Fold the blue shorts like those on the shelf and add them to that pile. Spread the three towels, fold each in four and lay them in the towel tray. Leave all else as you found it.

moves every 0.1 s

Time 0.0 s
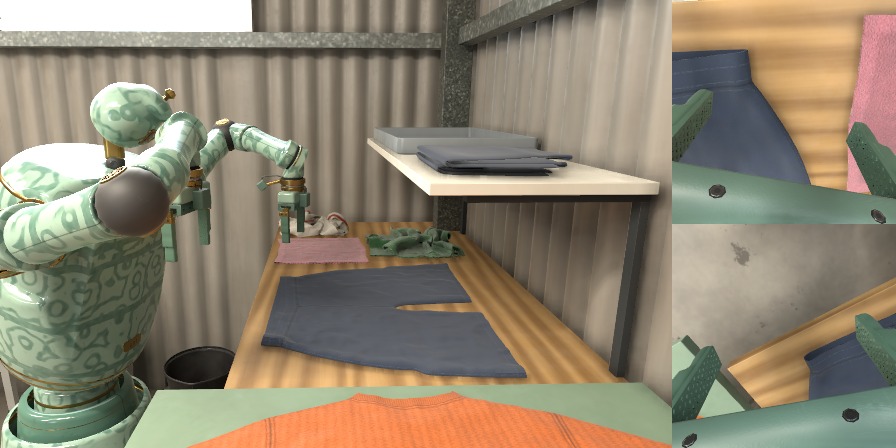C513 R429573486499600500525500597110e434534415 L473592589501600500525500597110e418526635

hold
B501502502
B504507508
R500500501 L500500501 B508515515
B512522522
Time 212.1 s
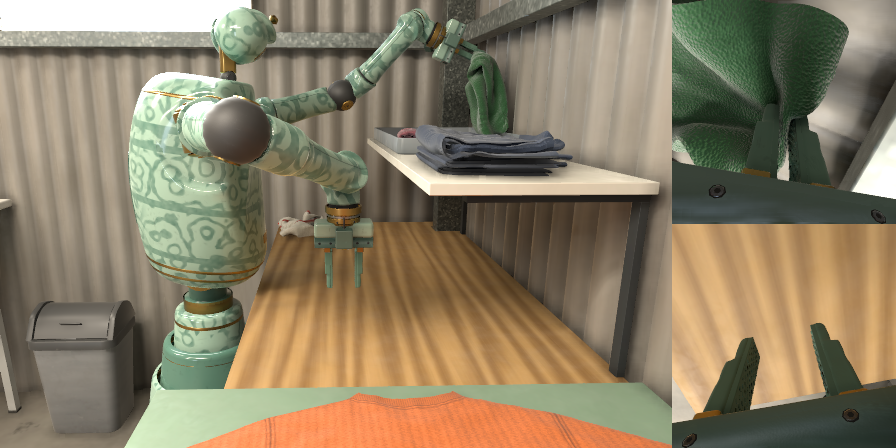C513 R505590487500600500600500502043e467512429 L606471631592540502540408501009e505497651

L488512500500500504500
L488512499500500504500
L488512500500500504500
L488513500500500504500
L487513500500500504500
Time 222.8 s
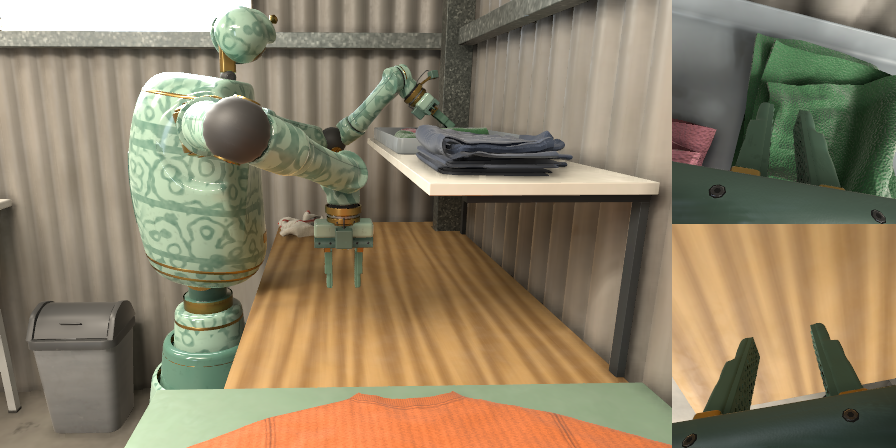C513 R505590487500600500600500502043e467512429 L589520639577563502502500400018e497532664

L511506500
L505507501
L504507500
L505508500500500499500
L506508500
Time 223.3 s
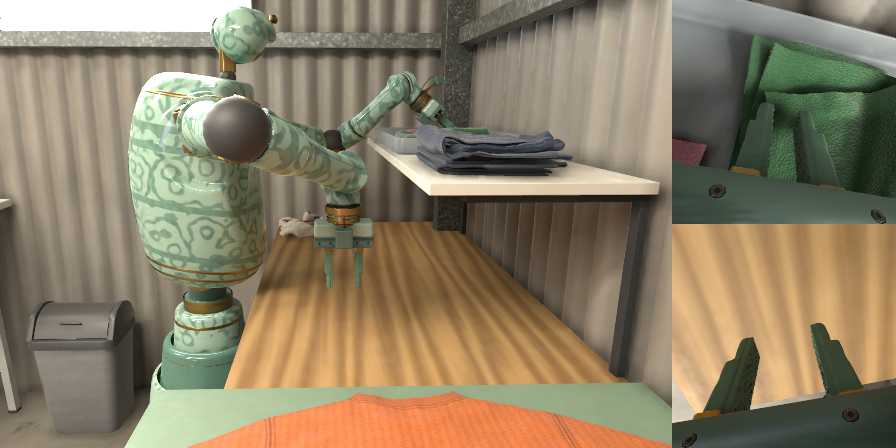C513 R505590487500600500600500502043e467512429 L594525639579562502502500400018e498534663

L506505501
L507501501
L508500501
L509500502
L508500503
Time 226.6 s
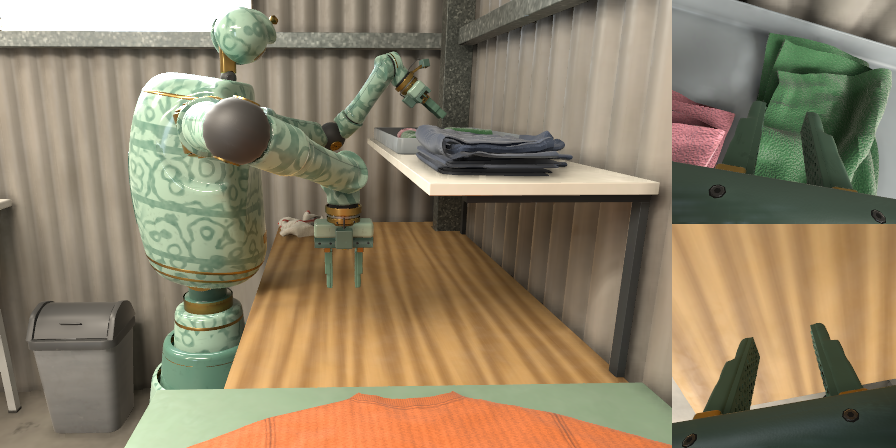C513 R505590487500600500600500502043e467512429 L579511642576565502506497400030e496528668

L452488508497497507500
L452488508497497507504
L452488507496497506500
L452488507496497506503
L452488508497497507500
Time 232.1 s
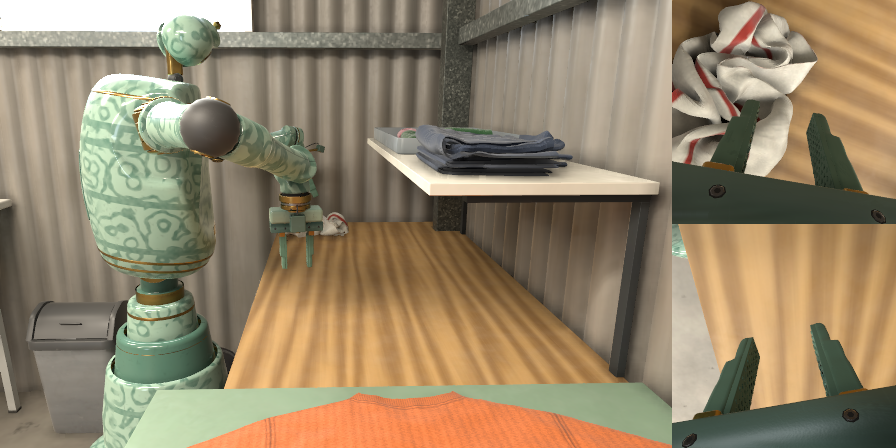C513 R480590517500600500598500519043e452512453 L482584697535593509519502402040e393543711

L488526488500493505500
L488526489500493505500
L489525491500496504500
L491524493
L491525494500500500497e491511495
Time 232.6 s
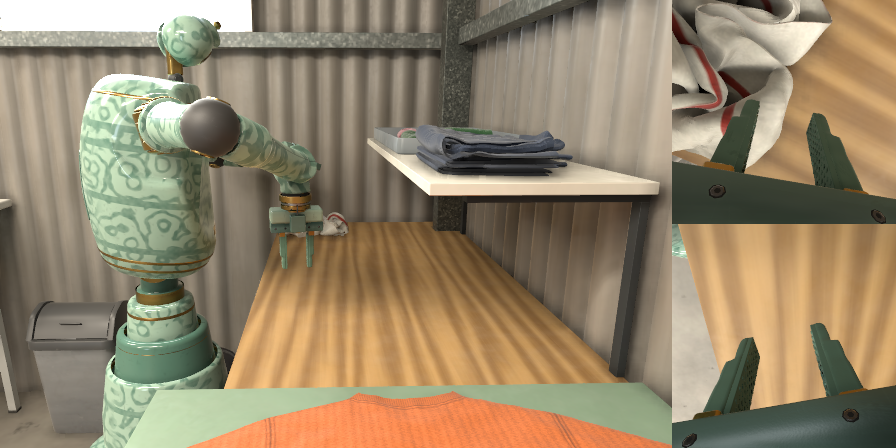C513 R480590517500600500598500519043e452512453 L476599692529595511527503404039e392548709

L491523495
L494514496
hold
hold
hold
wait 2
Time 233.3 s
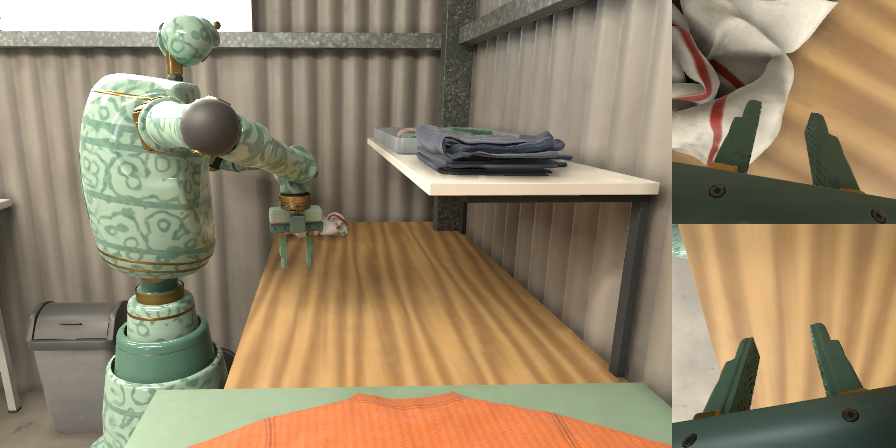C513 R480590517500600500598500519043e452512453 L474604690529595511527503404037e389550708

L498508502500502502503
L496516503499503504505
L496519503499504504500
L496519502499504504500
L497516501
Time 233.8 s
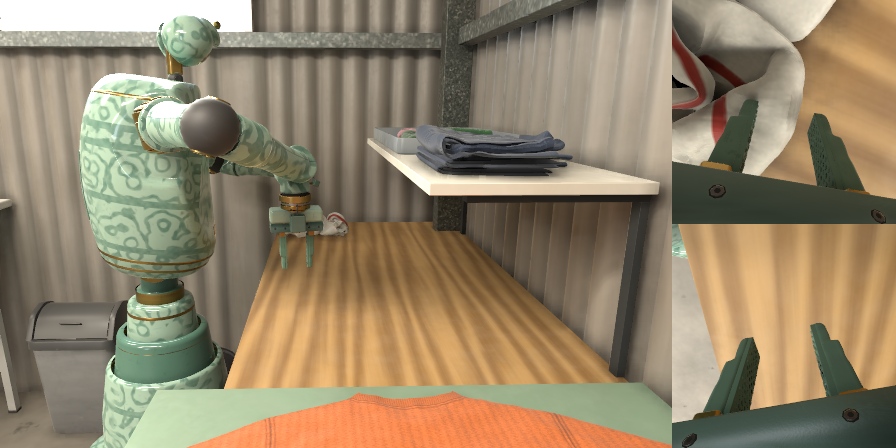C513 R480590517500600500598500519043e452512453 L472613691523597508521503402042e390553707

L499512500500501501500
L499510500
L499510500
L500510500
L500509500
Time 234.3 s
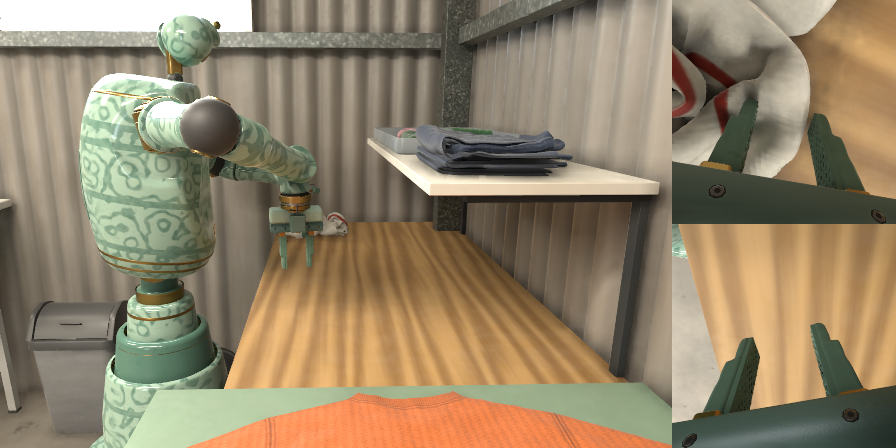C513 R480590517500600500598500519043e452512453 L472619692523597508520503402042e390555705

L499506500
hold
hold
hold
L500499500500500500494
L500499501
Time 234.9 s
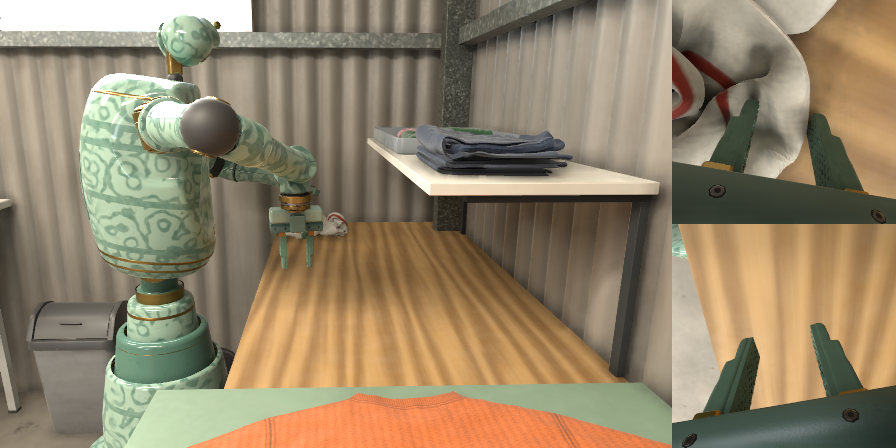C513 R480590517500600500598500519043e452512453 L472620692523597508520504402036e390556704

hold
hold
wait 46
L500500500500500500493
hold
L499500501
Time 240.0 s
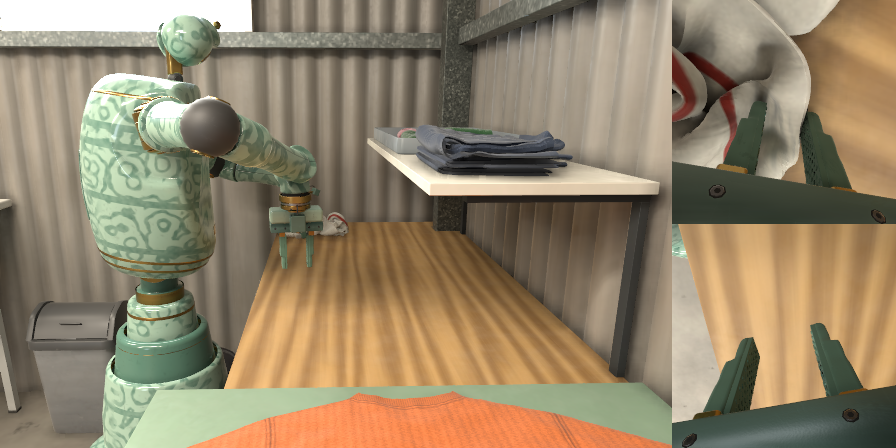C513 R480590517500600500598500519043e452512453 L472620692523597508520504402029e390556705

hold
hold
L500500500500500500494
hold
L500500501500500500495
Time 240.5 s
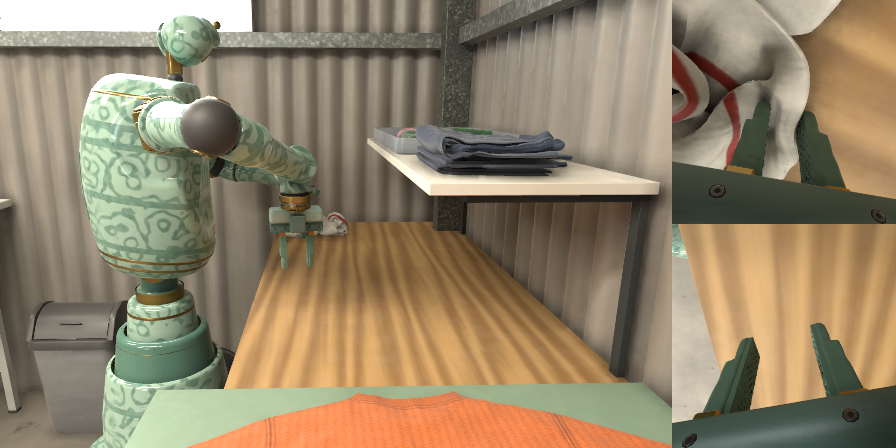C513 R480590517500600500598500519043e452512453 L472620692523597508520504402018e390556705

hold
hold
hold
L499500501500500499493
hold
hold
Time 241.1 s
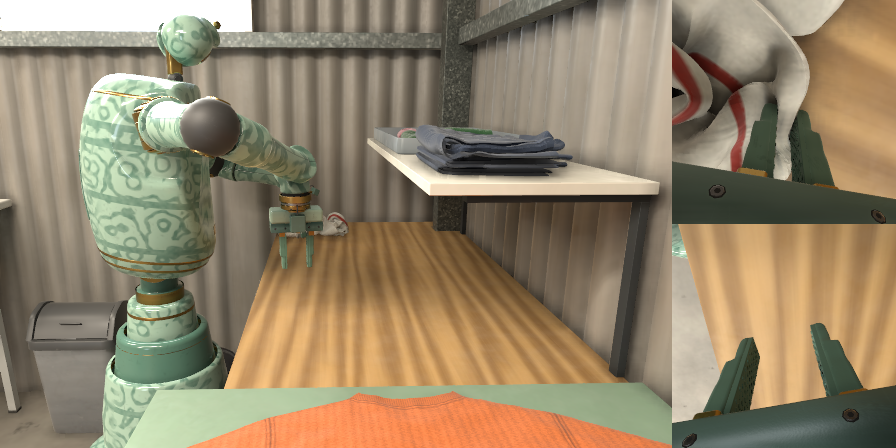C513 R480590517500600500598500519043e452512453 L472620693524597508520503402013e389556705

L500500501
L500500501500500500494
L500500501500500500494
L500500501500500500495
L500500500500500500495
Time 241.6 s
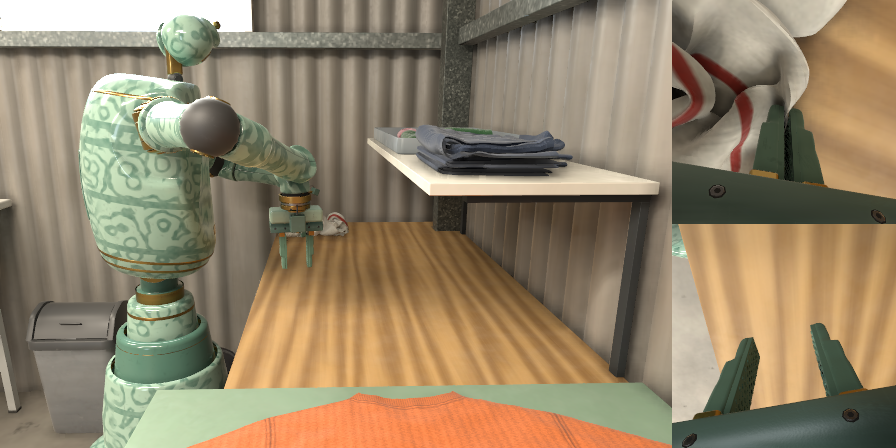C513 R480590517500600500598500519043e452512453 L472620693523597508520503402003e389555705

hold
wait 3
R499500498 L503491493499500500500
R499500495500501500500 L506481486498501499500
R499499493 L508477483498501498500
R499499493500501500500 L509478482498500498500
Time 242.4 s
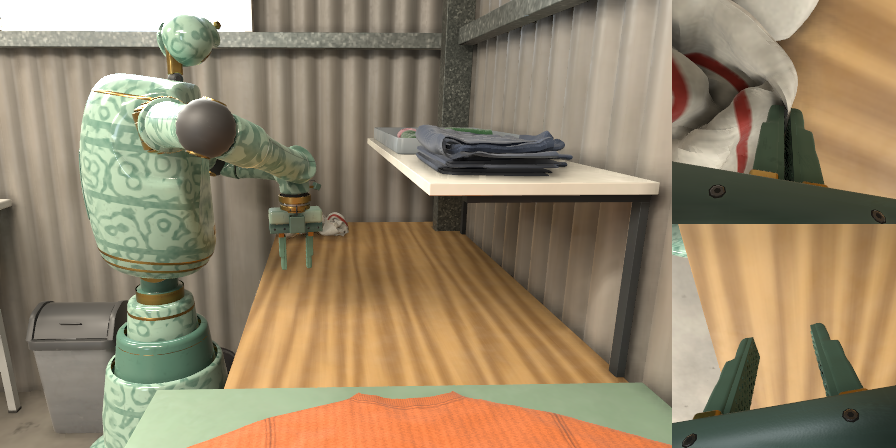C513 R479590515500600500598500518043e450512452 L474613688525597506519501402003e391554705

R499500494 L510480477498501498500e512506496
R500500493 L511481473498502498500e514508494
R500500492 L512481471498502498500e516507493
R499499492500501500500 L512481471497502498500
R499500492 L512482471497502497500
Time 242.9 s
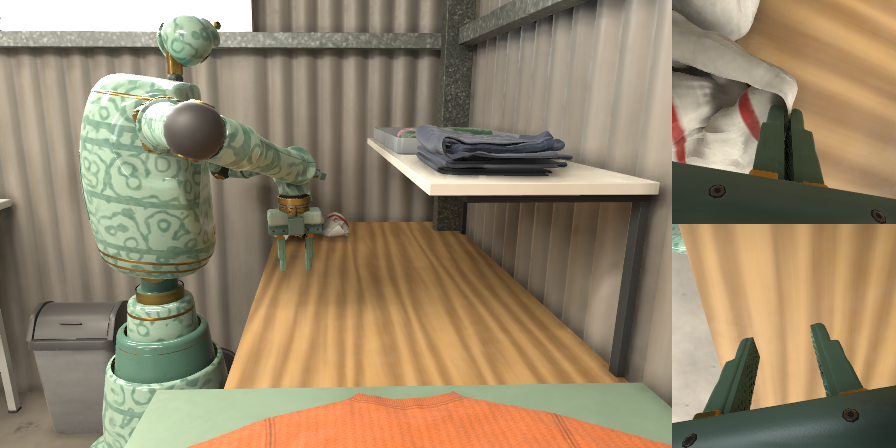C513 R479590511500600500599500517043e446513450 L481603674529596501517496401003e399558703

R500500492 L513482470498502497500
R500500492 L513482471498502497500
R500499492 L512482471498502497500
R500499492500501500500 L512482471497501497500
R499500492 L512482471497501498500e522505487
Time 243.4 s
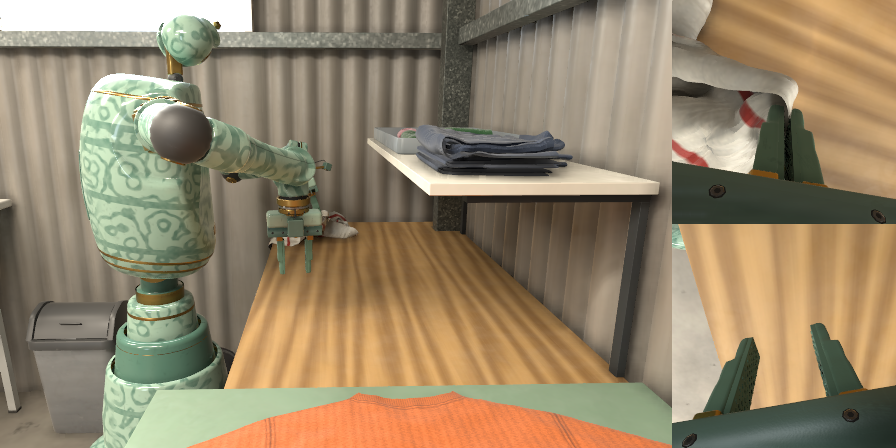C513 R480590507500600500599500517043e441514448 L487594659534594497513492401003e411560698

R499500492 L511486471498502498500
R500500492 L510491470498503498500
R500500493499501499500 L510492470498503498500
R500499493 L511492470498502498500
R499499492500501499500 L511492471498502498500
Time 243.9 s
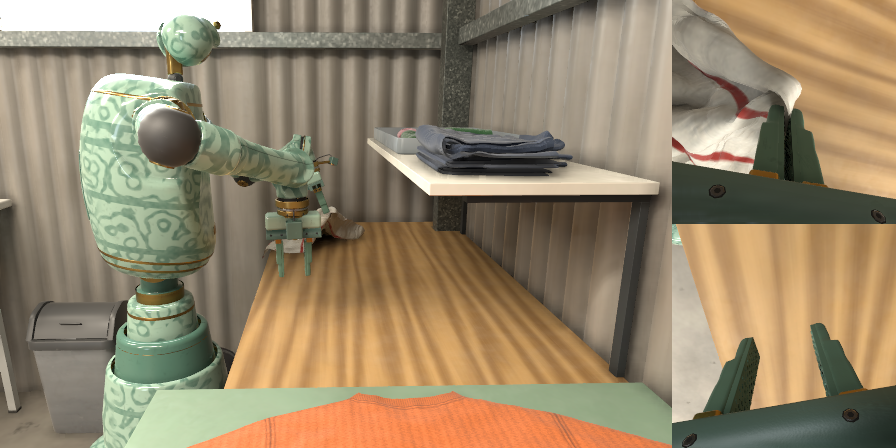C513 R480590503501600500599499515043e437515446 L494587643537593492509488401003e422562690

R499500492 L510492470497503498500e518505481
R500500493500501499500 L509492470498503498500e518505480
R500500493500501499500 L510492471498502498500
R500499492 L510492470498502498500
R499499492500501499500 L510492470498502498500
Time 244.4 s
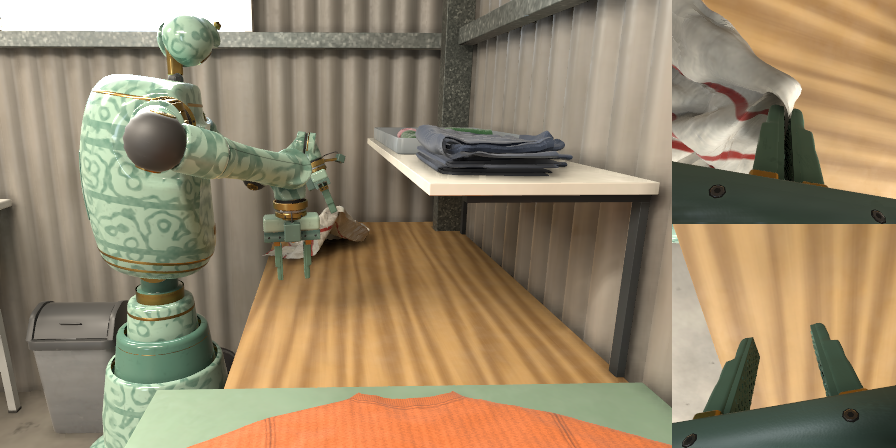C513 R480590499502600500599498514043e432517445 L500583626539591487504484401003e433563679

R500500493 L510492471498502498500
R500500493 L510493470498503498500
R500500493500501499500 L509497470498503498500e512503477
R499500493 L506501469498502499500e509505476
R499499493500501499500 L505503468497502500500e508504476
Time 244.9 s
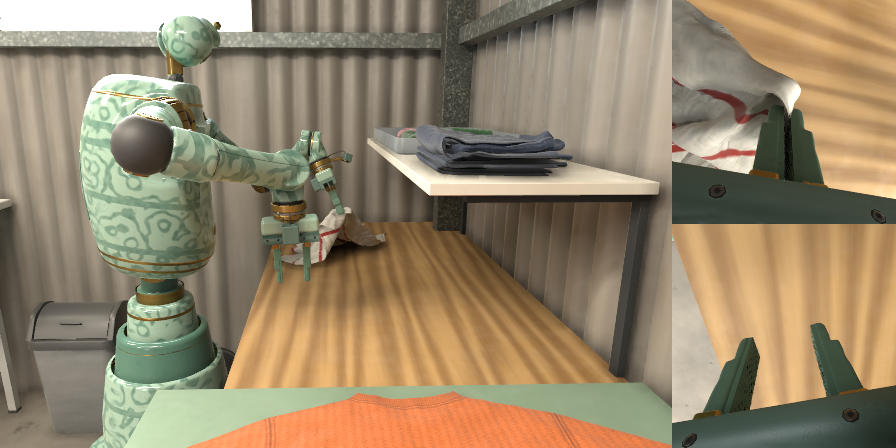C513 R480590494504600500599496512043e428518443 L506581608541589482499480402003e441564667

R499499493500501499500 L505504469498503500500e508503477
R500500494500501499500 L505505469498503499500
R500500494 L505504469498503499500
R499499493500501499500 L506503469498503500500
R499500493 L506503469498502500500
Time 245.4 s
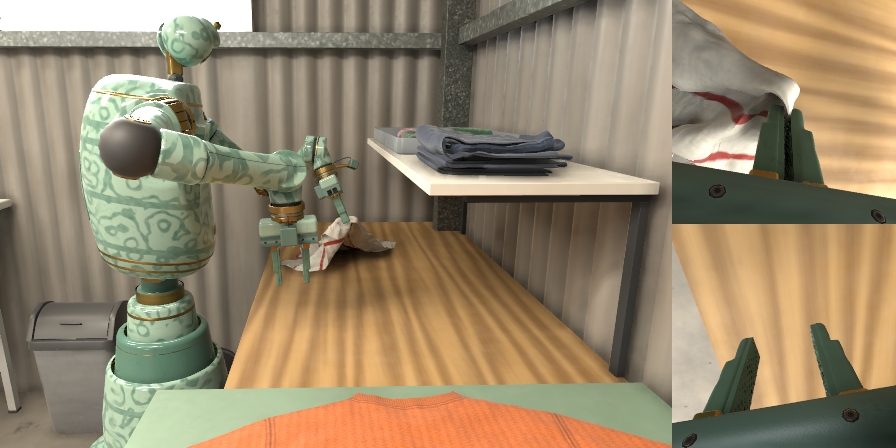C513 R480590490506600500599494510043e423519443 L509583590540589476494477403003e445564655

R500500493500501499500 L505503469498502499500
R500499494 L505504471498502499500
R499499496 L503502482
hold
hold
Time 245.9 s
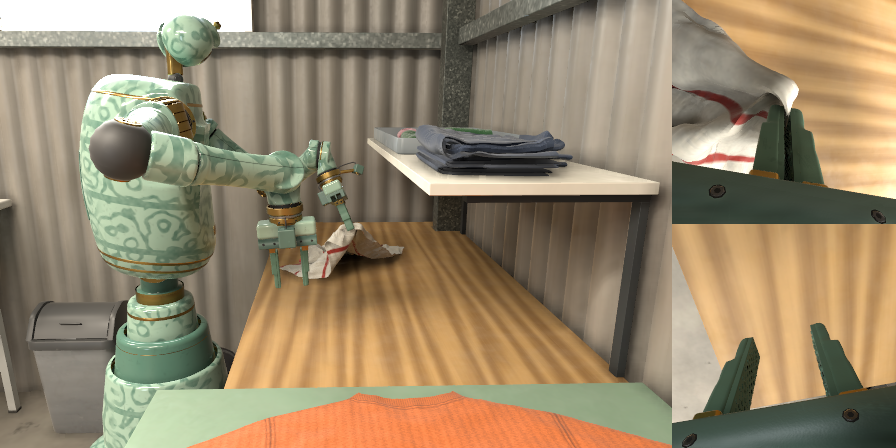C513 R480590488507600501599493509043e421519442 L512585578540588473491475404003e448563646

hold
hold
R500500500
hold
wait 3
L500509494
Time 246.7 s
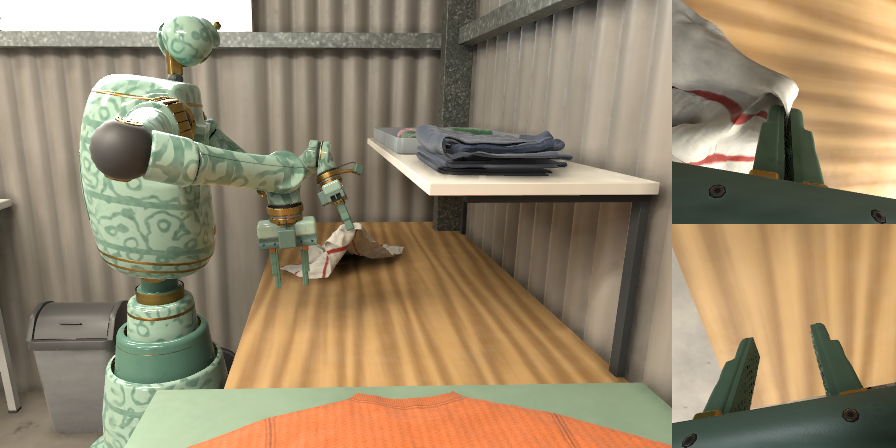C513 R480590488507600500599493509043e421519442 L512585579540588473491475404003e448563647

L501519489
L502522487
L502522487
L502522487
L502520488500500500517
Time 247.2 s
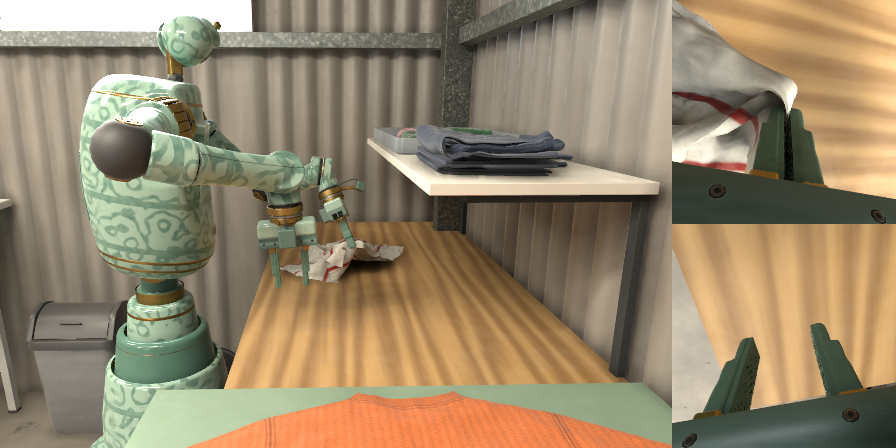C513 R480590488507600500599493509043e421519442 L513597572540588473491475404003e446566641

L500514491
L500507496500500500536
L500504498
L499501498
L498490501
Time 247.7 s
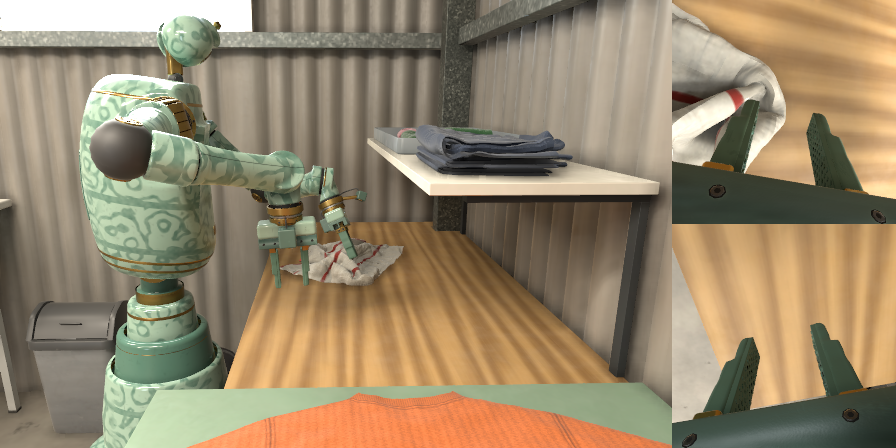C513 R480590488507600500599493509043e421519442 L513601569540588473491475404040e446566639

L497478504502499500500e502497499
L497473506
L497475505502499500500
L498484504
hold
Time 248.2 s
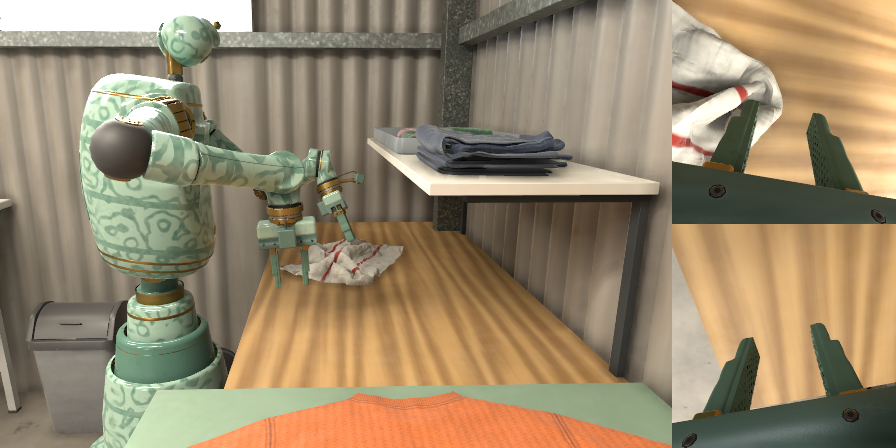C513 R480590488507600500599493509043e421519442 L512590571540589476492478403040e447564639

hold
hold
R498500516501504500500 L499500521501496501500
R496500531501508500500 L499500542503492502500
R495500538501508500500 L499500551503490502500
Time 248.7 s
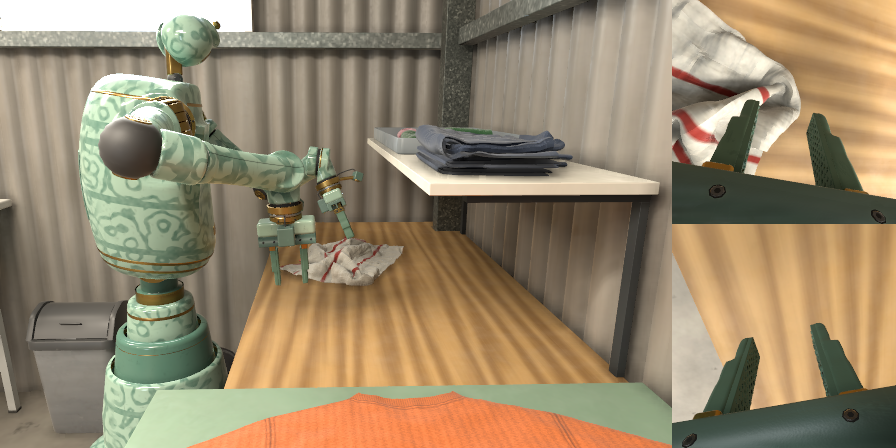C513 R479590492507600501600493505043e426518443 L511590577540589479497479402040e446565644

R495500538501508500500 L498500551503489503500e492505526
R494501536501509500500 L498500550504489503500e491504525
R495501535502509500497 L498500550504489503497e492502526
R495500536502508501500 L498500551503489503497e492500526
R495500536501508501500 L498500551503490503500e491499526
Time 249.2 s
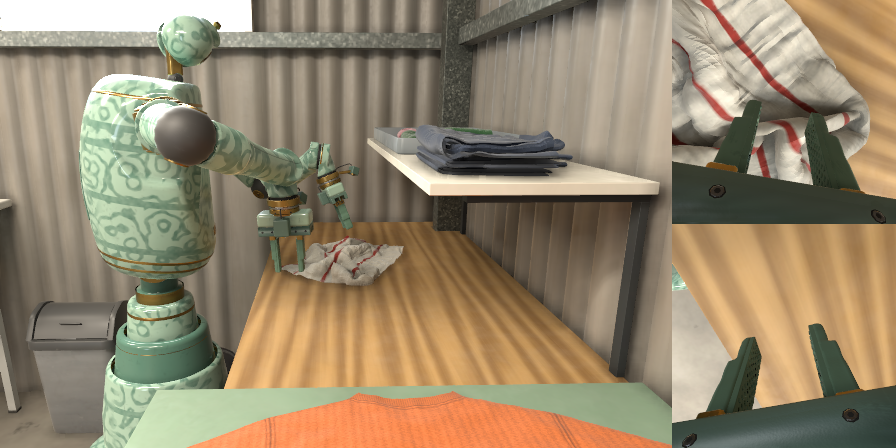C513 R476591515506600501599494487040e445514450 L510590608538592494520485403037e442567659

R495500536501509500500 L498500550504490502500
R495501537502509500500 L498501548504490502500
R495502540502510500500 L500503542502490503500
R496504543501512500500 L502507535501490503500
R496505544501513501500 L502509531501491503500
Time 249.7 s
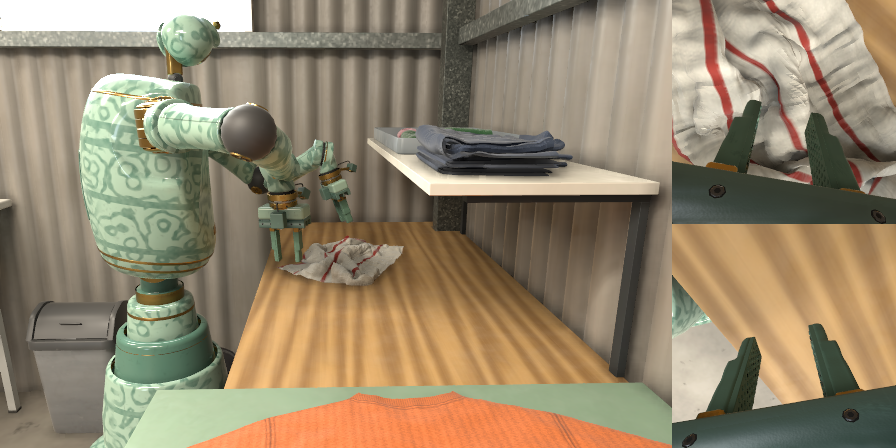C513 R473592534506600502596494471040e467515466 L510591630534594504536490407037e437565671

R496505544501513501497 L502509531501491503500
R496505544501512500500 L502508531501491502500e494501508
R496506545501512499500 L501509531501491502500
R495506545501512500500 L501509531501491502500
R495505545501512500500 L502509531500491503500
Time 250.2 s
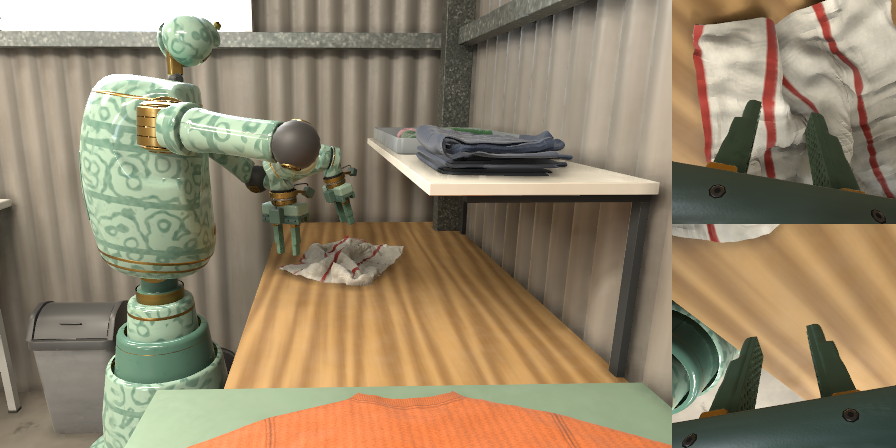C513 R470596561506600501585495447037e483522492 L511597649528595511554494416037e434565676

R496505544501513500500 L502508531500492503500
R496505544501513500500 L502508530501492502500
R496505544501512500500 L502509530501491502500
R496506544501511499500 L501509529501491502500
R497514538501510499500 L502511521
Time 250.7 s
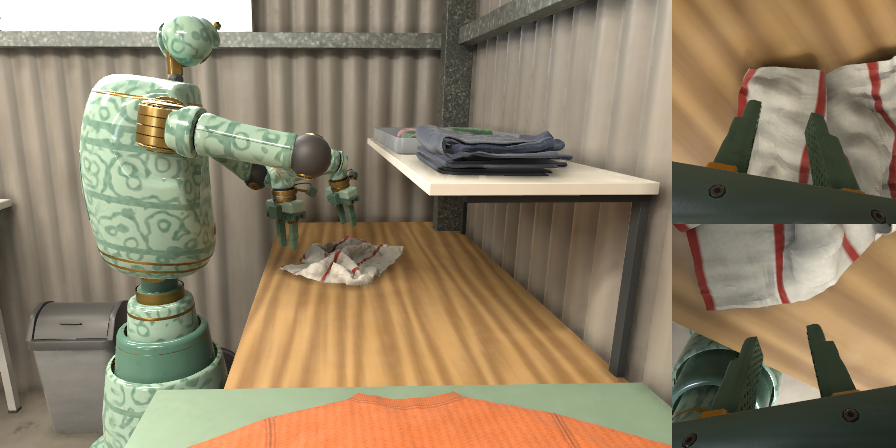C513 R468599586506600500570496428037e487530518 L512602666521597516567498426037e432563680

R498522531501508500500 L504514512
R499525528501506500500 L504516508500500500500
R499523526501505499500 L504515507
R499514516500504499500 L502509505
R500505504
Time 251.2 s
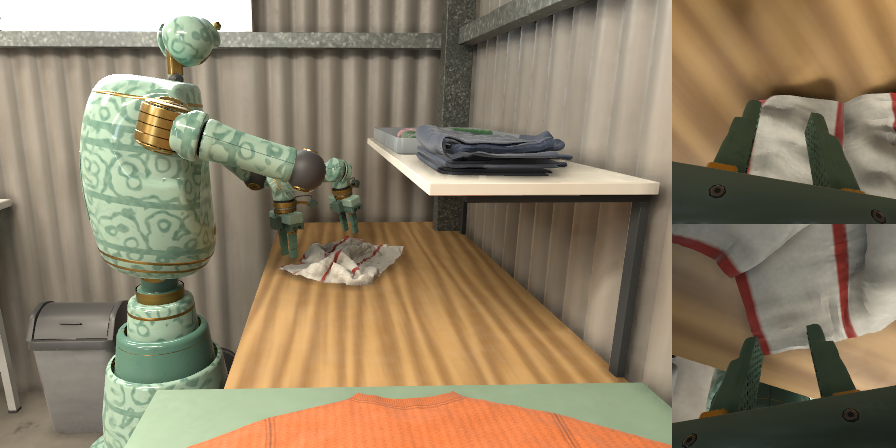C513 R466610601506600500560496420037e484539533 L514610671520597516568498427037e432563680

R500500499501500500500
hold
R500501499 L499501500
R498505499500499500500 L496505498500499500500
R496510499501498500500 L493509496501498501500
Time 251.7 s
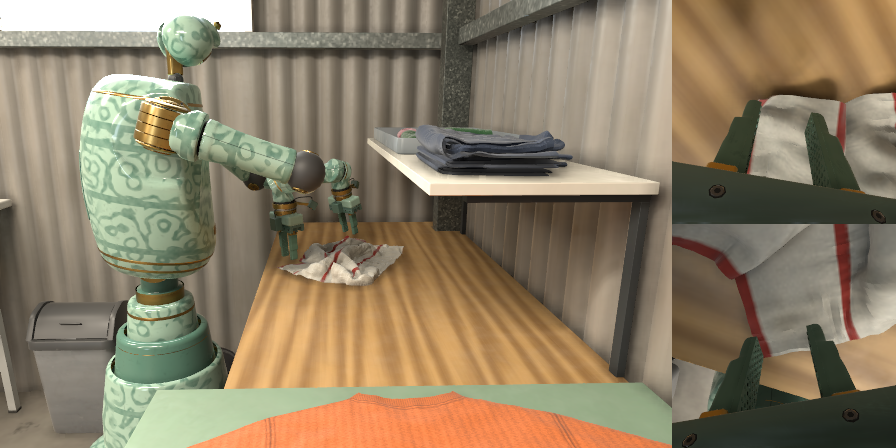C513 R466611601506600501561497421037e483540532 L513611671520597516568498427037e432564680

R494512500501497501500 L492511496
R495512500 L493511497501499500500
R497509500500499500500 L495510499
R499507500 L498508499
R500506499 L500507500
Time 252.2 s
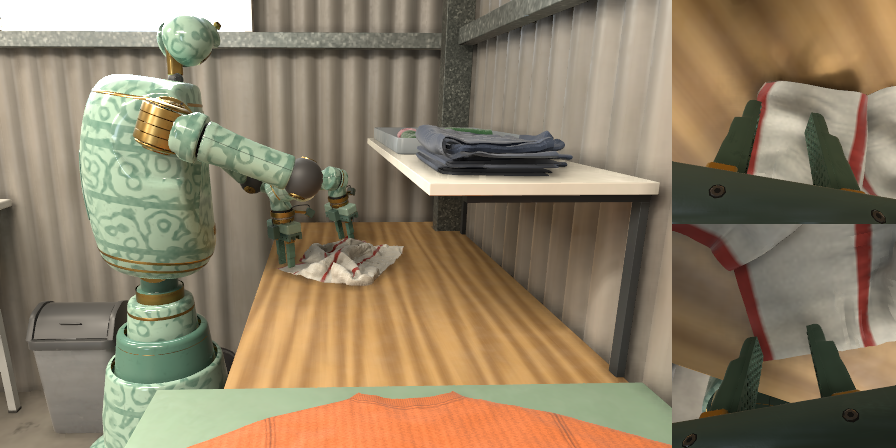C513 R464616601505600502563498422037e482544532 L510616670519597518569500428037e430566679

R500506499 L500507500
R499507500 L499507499
R499506500 L499506499500500500497
R500503500 L500504500500500500509
L499504500500500501500
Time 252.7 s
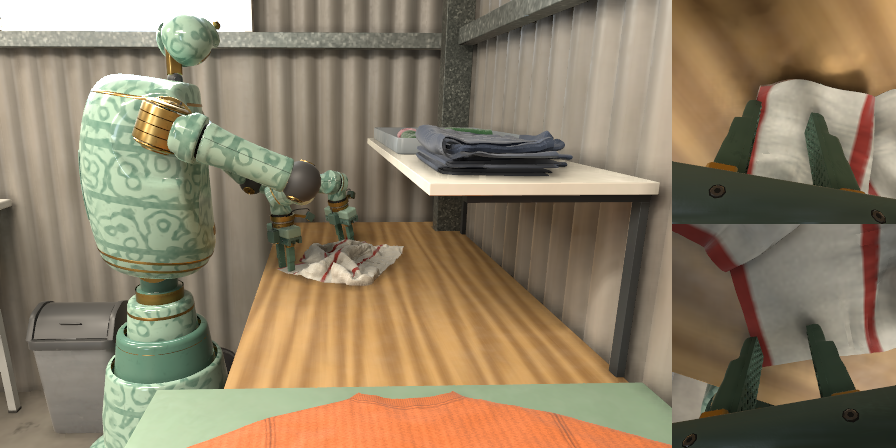C513 R464619601505600502563498422037e481545532 L510619670520596518569499428037e429567679

R500503499500500500497
hold
hold
hold
R501503499499500500497 L500504500500500501494
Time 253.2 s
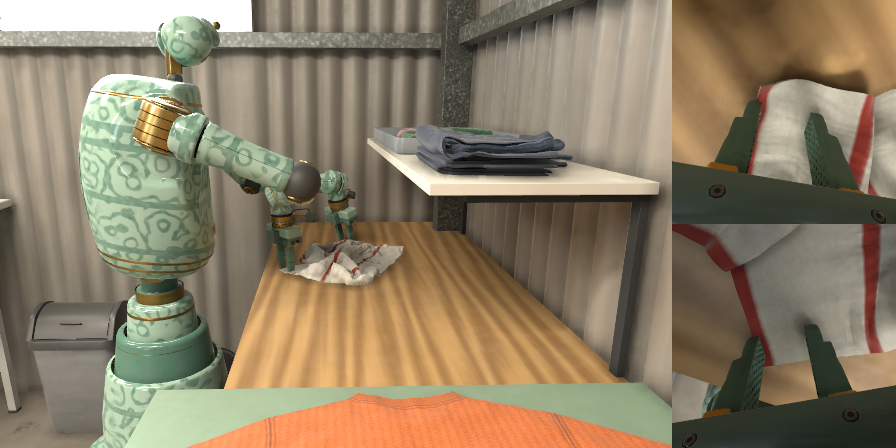C513 R464619601505600502563499422031e481545532 L510620670519597518570499428037e429567679

R501503498499500500490 L500504499500500501490
hold
R501503498500500499496 L500504500501500501494
R502503498 L500504499
R502503498499500500495 L500504499500500501495
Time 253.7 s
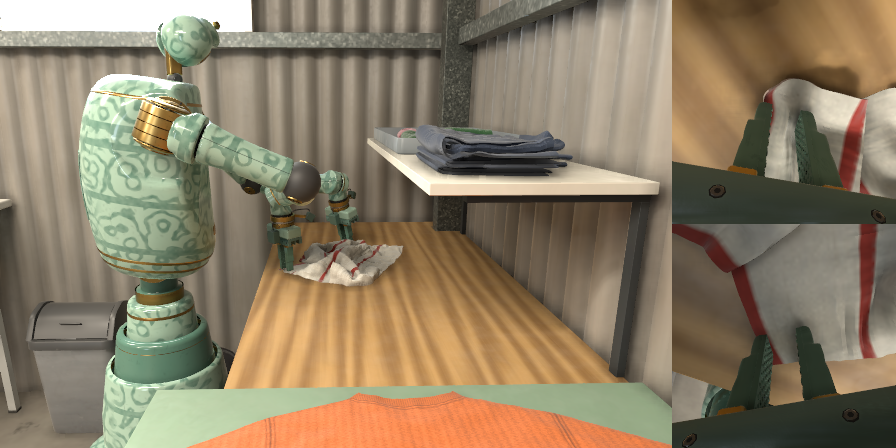C513 R464619601505600503563499422016e481545531 L511619669519597518570499428016e430567678

R502503498
R502503498499500499494 L500504500500500501495
R502503497
R501503498500500500494 L500504500501500500495
R502503498500500500494 L500504500501500500495
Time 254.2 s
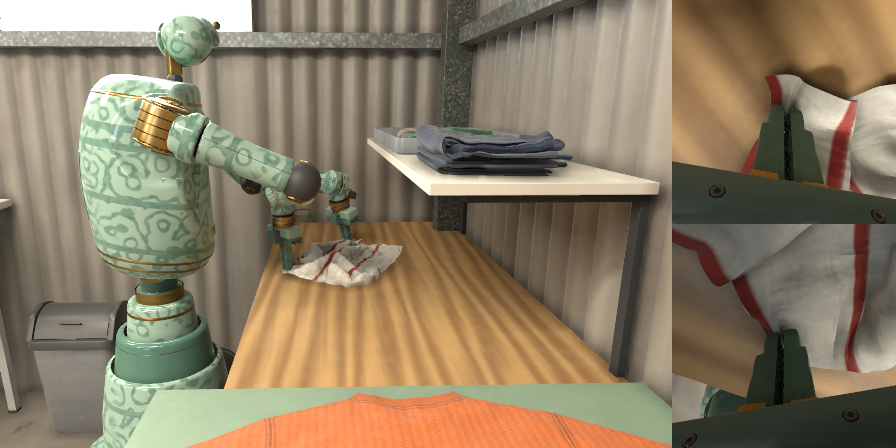C513 R465619600505600502563499422003e481545531 L511619669519597518570499428003e430567678

L500504500500500501495
hold
hold
hold
R501498497 L499499499
R501493495 L497493498
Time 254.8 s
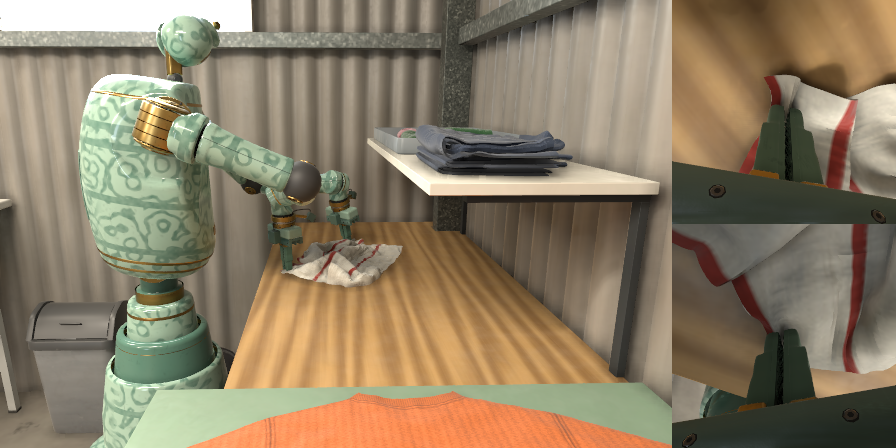C513 R465619599505600502563499422002e482545530 L511619668519597517570499428002e430567678

R501489496 L497489497
R500488497 L496487497
R500488497 L496487497
R501487495500499500500 L497487497
R503484488499497499500 L496484493498498499500e499501499
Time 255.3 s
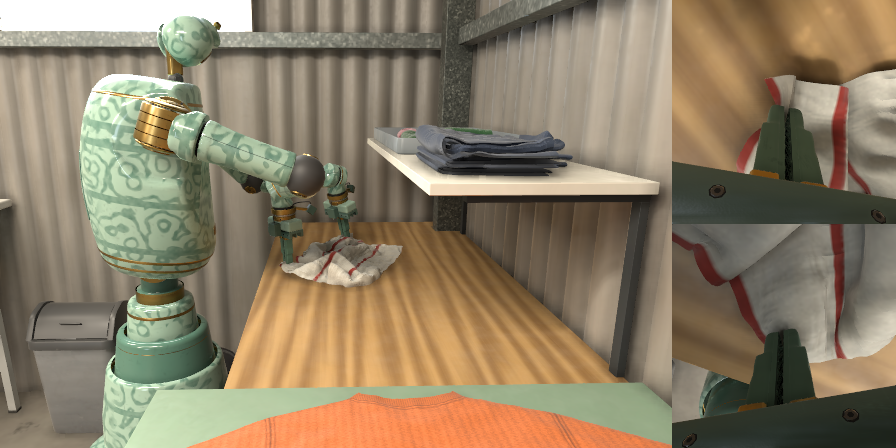C513 R466613598505600502563498422002e484541528 L509614667519597517570499428002e430566679

R506481481498494498500 L495480489495495499500
R507480478498492498500 L494479488494494499500
R508480478498492499500 L494480488494494498500
R508479478498493499500 L494480488494494498500
R508479478498493498500 L494480489494494499500
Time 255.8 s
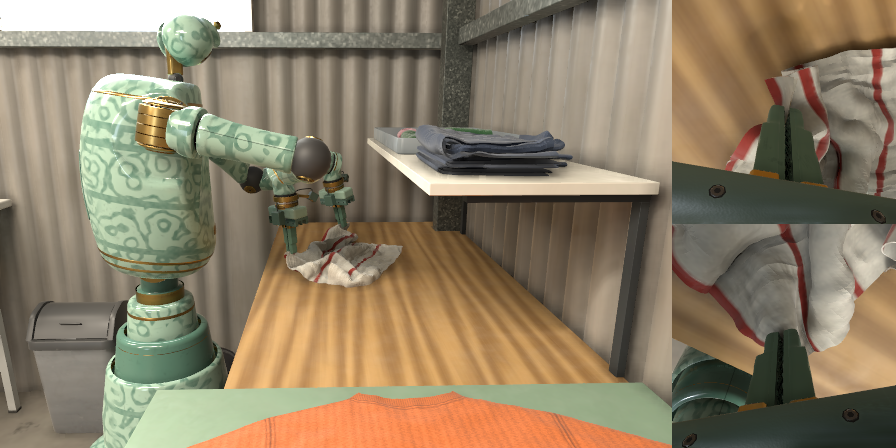C513 R470602586509600500573494432002e487530518 L506602660521597510577490437002e429566680

R508479478498493498500 L495479489493495499500
R508479478498493498500 L495479488493495498500
R507479478498492498500 L494479488494494498500
R507479478497492498500 L494479488494494499500e502497502
R508479478497493498500 L495479488494494499500
